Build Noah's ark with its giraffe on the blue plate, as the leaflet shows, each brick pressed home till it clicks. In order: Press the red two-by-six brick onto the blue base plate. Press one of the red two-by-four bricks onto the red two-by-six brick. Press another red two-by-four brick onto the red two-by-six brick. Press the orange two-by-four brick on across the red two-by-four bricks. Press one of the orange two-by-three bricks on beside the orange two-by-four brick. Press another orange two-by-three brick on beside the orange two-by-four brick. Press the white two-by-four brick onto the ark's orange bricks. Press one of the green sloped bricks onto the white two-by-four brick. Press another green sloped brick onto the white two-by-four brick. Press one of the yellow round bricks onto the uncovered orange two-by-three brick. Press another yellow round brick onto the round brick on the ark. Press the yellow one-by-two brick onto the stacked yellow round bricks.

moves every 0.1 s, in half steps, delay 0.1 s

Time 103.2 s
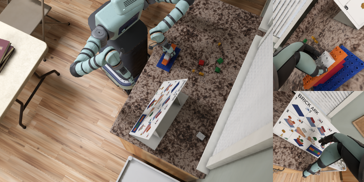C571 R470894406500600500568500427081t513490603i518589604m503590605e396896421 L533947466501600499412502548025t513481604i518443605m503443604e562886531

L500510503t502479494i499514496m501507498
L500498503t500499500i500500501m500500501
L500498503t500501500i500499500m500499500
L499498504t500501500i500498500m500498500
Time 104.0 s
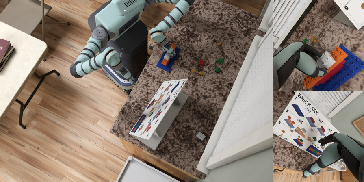C571 R470894405500600500568500427081t513490603i518589604m503590605e396896421 L533945466501600500412501548033t512484604i518439605m503439605e561885532

L526452501497490500500t500505500m500494500
L553458501496482502500
L580478501493474503500e523514526
L599500499492468501500e530528524
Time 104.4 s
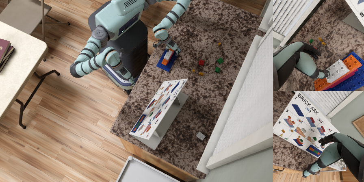C571 R470894405500600500568500427081t513490603i518589604m503590605e396896421 L542936466500600498408501539047t512491604i518431605m503432605e562881537

L606514496492464501500
L604518498492464501500
L602522499490466500500
L600524500490466500500
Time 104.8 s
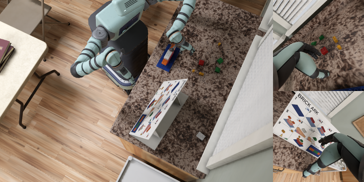C571 R471894405500600500568500427081t513490603i518589604m503590605e396896421 L562939465499600492401500516047t512491604i518431605m503432605e567887541

L599526499491464499500
L600528497491464499500
L601528496490466497500
L600526497491466496500
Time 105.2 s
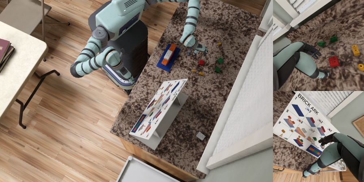C571 R470894405500600500568500427081t513490603i518589604m503590605e396896421 L588946464502599485401500485047t512491604i518431605m503432605e571893542

L599524499491464496500
L597524498491464496500
L593520497492464494500
L581516496492466494500
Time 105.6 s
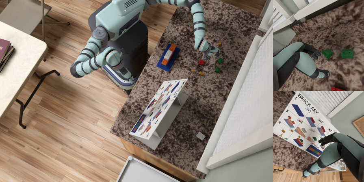C571 R470894405500600500568500427081t513490603i518589604m503590605e396896421 L610952463508598481409500459047t512491604i518431605m503432605e572900537

L558512497492472494500
L537506499493480495500
L516500502498490496500
hold
